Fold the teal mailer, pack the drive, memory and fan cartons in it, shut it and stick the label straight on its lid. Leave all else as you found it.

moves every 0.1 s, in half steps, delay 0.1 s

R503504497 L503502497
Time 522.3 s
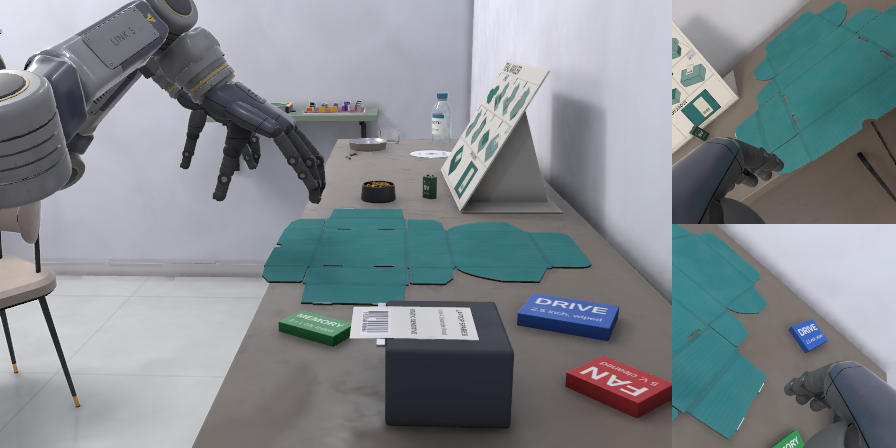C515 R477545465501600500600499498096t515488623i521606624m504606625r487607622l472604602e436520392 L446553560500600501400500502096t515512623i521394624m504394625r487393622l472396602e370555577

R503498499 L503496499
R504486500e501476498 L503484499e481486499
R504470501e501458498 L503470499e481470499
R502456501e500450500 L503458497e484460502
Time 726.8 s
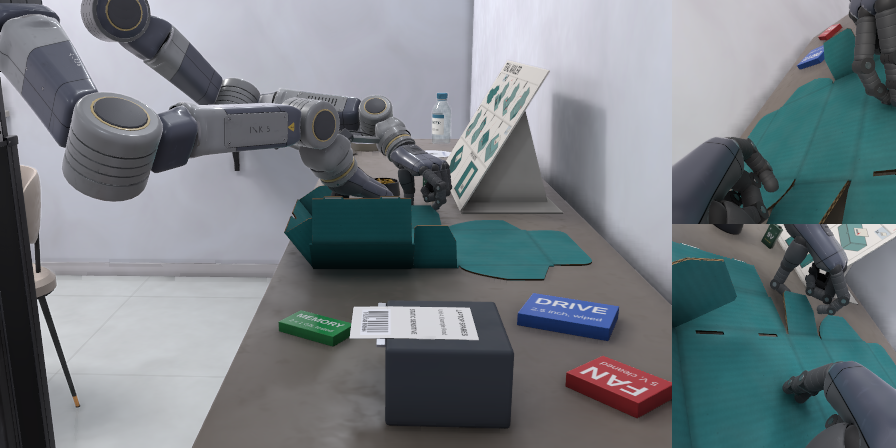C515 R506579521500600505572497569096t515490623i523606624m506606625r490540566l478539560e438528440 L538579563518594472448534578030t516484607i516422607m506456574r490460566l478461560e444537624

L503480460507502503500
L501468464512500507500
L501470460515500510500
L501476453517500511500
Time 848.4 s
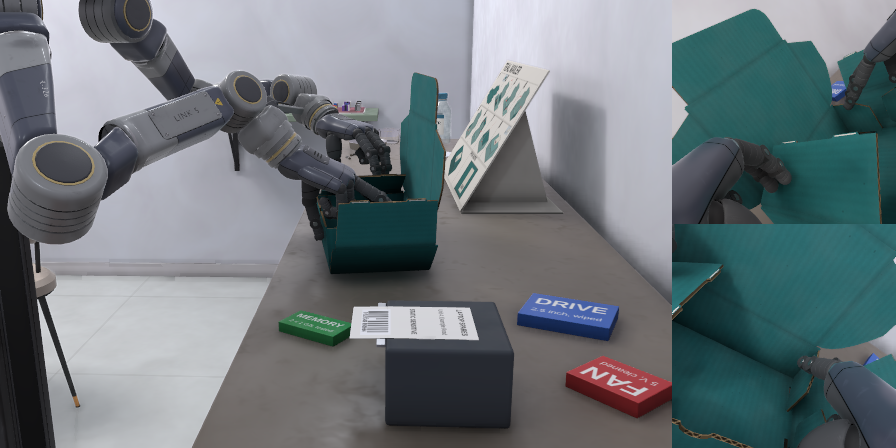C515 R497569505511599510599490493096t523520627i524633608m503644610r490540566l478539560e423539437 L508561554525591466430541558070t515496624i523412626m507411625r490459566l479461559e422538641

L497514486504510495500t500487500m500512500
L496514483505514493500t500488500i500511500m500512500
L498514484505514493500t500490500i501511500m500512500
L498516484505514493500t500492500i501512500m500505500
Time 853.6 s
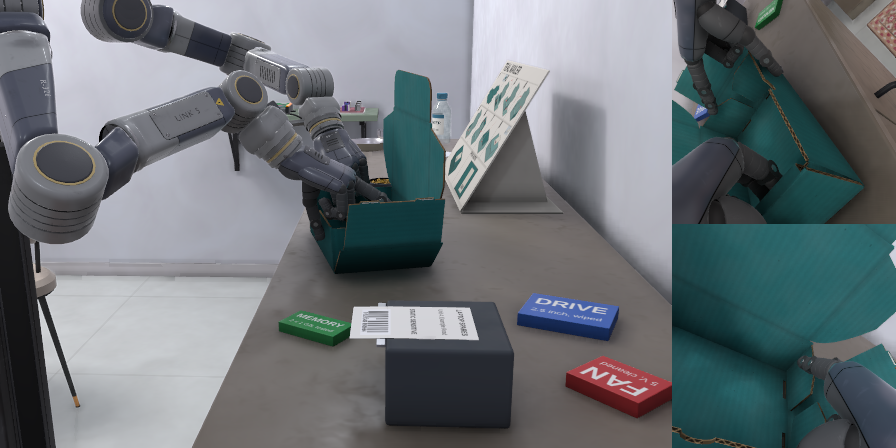C515 R497569505510599510599490493096t524521627i524633608m504644611r490540566l478539560e423539437 L501573549527596507482498598008t515465624i523443625m506443623r490457556l478458551e448513639

hold
Lt502472487i498511495m500507497r500501500
hold
Li498512495
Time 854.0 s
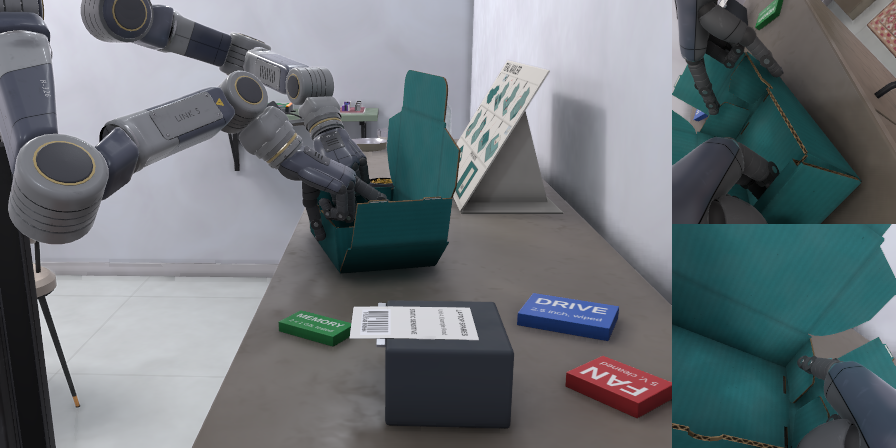C515 R497569505510599510599490493096t524522627i524633608m503642612r490540566l478539560e423539437 L501573549527596507482498598004t516464623i523444625m506445623r489456556l478458551e448513639

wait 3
R498502499
L498500499
hold
hold
L501504503492500514500t500480492i499508497m499504499r500500499l500499499
L505508504484500528500t498488496i500504499m500500501
R497504501 L505508504482500534500t498492497i500503499m500498501
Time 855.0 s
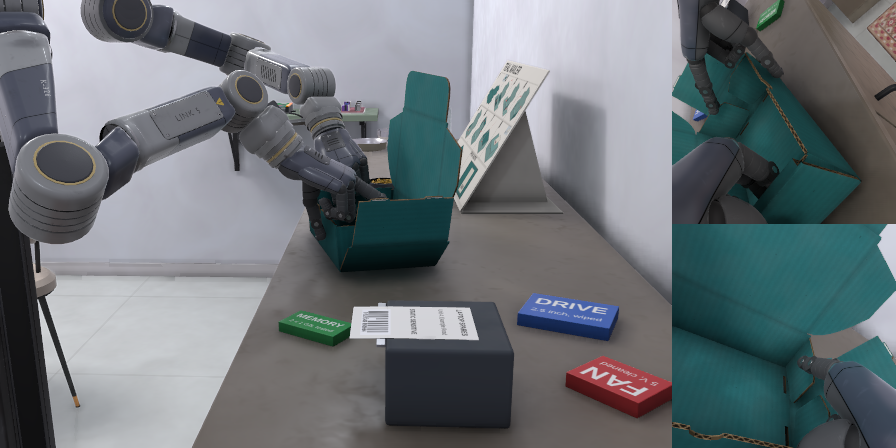C515 R497569505510599510599491493096t524522627i524633608m503642612r490540566l478539560e423539437 L501573550523597505481499598004t516463623i523444625m506445623r490456556l478458551e448513639

Rm500497503 L503512503485502533500t499491498
L501516503489502522500i499503499
L499524504496500511500t502491497m500502499r500500501l501501501
Rm500497502 L499532504499500508500t503491497m500501499r500500502
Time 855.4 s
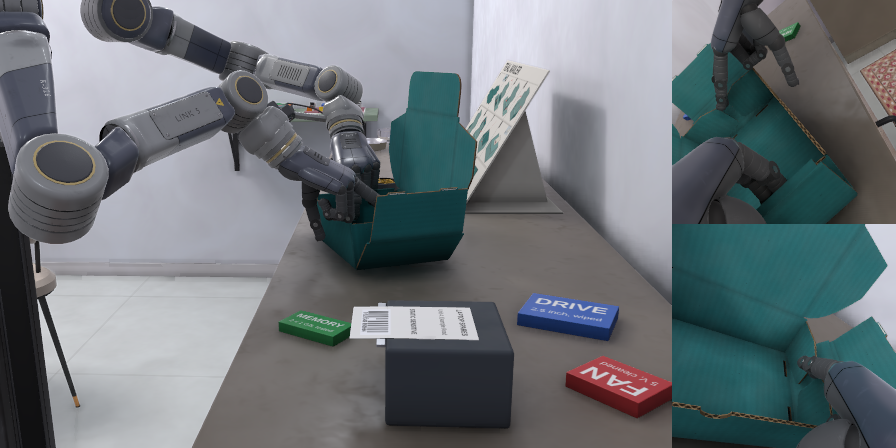C515 R497569505510599510599491493096t524522627i524633608m503639615r490540566l478539560e423539437 L502574549503600494482506598008t512466624i524444625m506443624r490457554l477457550e448517636

Rm499496502 L499538504t504492498
Rm499497502 L499544504499500508500l501500501
L499548504t503492498r500501504
L498548506500498511500m500499501l501500502
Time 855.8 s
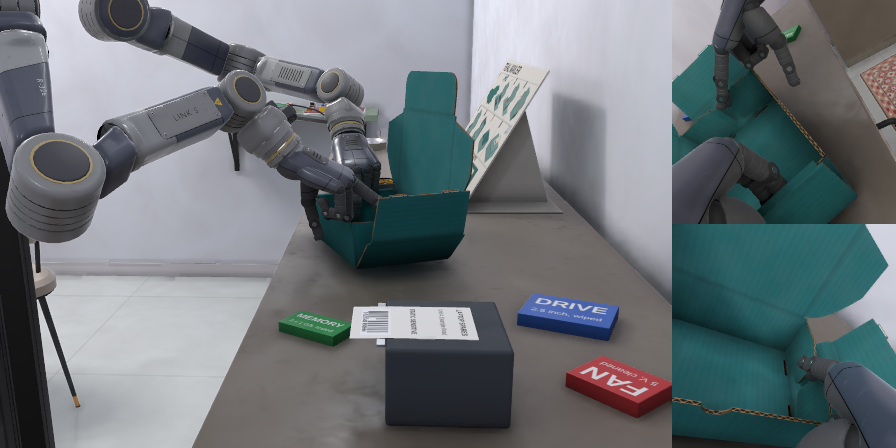C515 R497569505510599510599491493096t524522627i524633608m503636617r490540566l478539560e423539437 L502574549502600493482507598009t513468625i523445625m506444623r490457553l478458551e448519635

hold
Lr499500506
Ll500501501
Rt493489498i500476513m502471509 L496546509501500509500t502491498
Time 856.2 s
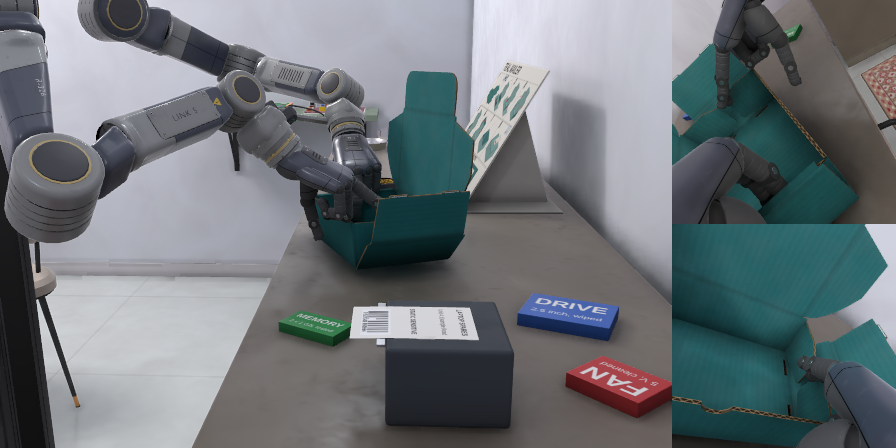C515 R497569505510599510599491493096t524522627i524633608m503635618r490540566l478539560e423539437 L502574549502600493482507598010t513469625i523446624m506443624r490458552l478458552e449519635

Rt491482497i500458517m503448505 L497538507503498510500r500500507
Ri500467513m503461504 L497528503504498510500e506494496
Ri499480504m501484499 L497514501503498508500
Rm500497500 L497502501503496503500
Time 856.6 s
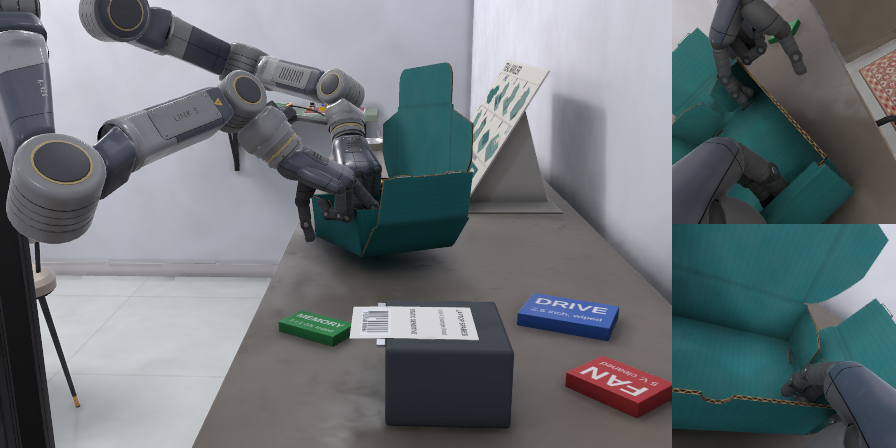C515 R497569505510599510599491493071t516507625i524597624m507590625r490540566l478539560e423539437 L502575549501600496481504598009t515469625i523446624m506443624r490457554l478459553e450517635

L494492498504496501500
R496496500m499500499 L495486496504498501500
R496482500m499501500 L495488496502498501500t499495499m500499500r500501502l501500501
R496464500m500502500 Lr500501502
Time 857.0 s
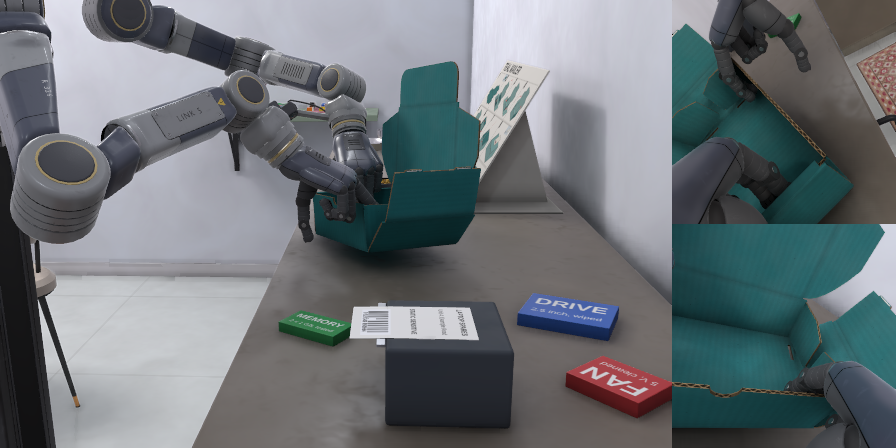C515 R498569505510599510599491493069t515504624i523589625m507587625r490540566l478539560e423539437 L502573549500600500479500598009t516467625i523444625m506443624r490458558l478459553e452514635

R489450500 Ll501500501
R480440501e524474493
R472436500e527470491
R470440501e524472494 Ll500500501
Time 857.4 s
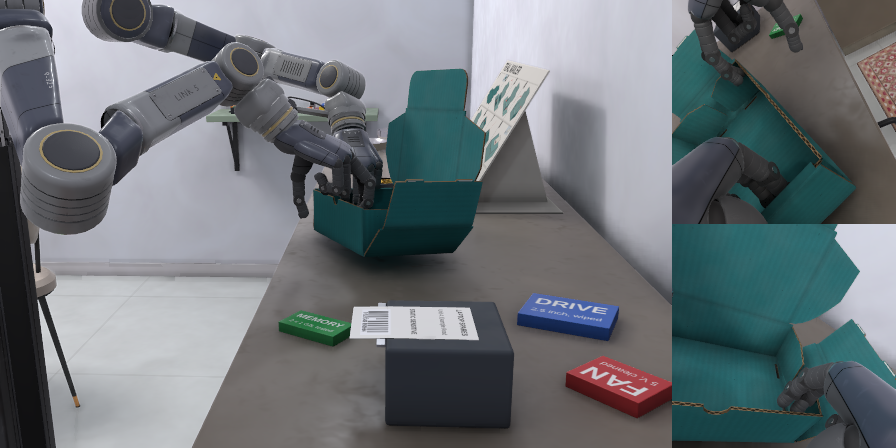C515 R495558505510599510599491493070t515504624i523589625m507589625r490540566l478539560e427535436 L502573548500600500478500598010t515468625i523444625m506442624r490458559l479460554e452514635

R472450500e520476497
R478462500
R487480499
hold
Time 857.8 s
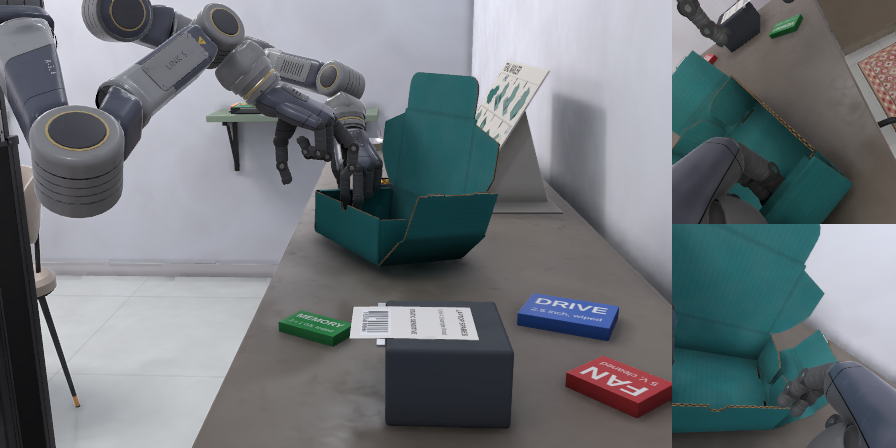C515 R490546505510599510599491493070t515504624i523589625m507589625r490540566l478539560e430531435 L502573548500600500478500598010t516468625i523444625m506442624r490458560l478460555e452514635

hold
hold
R506506500497492503500
R515508500496482505500 L499504502
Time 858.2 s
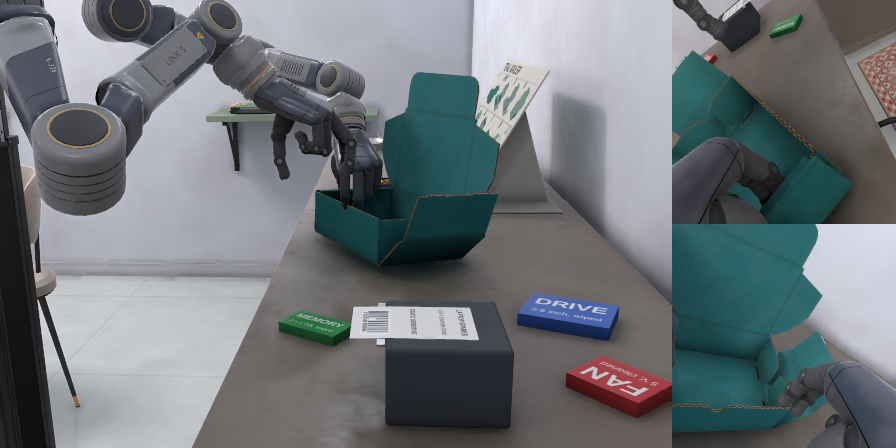C515 R490546505509599510599491494070t515504624i523589625m507589625r490540566l478539560e431531435 L502573548500600500478500598010t516468625i523444625m506442624r490458560l478460555e452514635

R522512500493474506500
R526514500493468508500 L498506499
R528514500492464510500
R529514498492466510500 L498506499
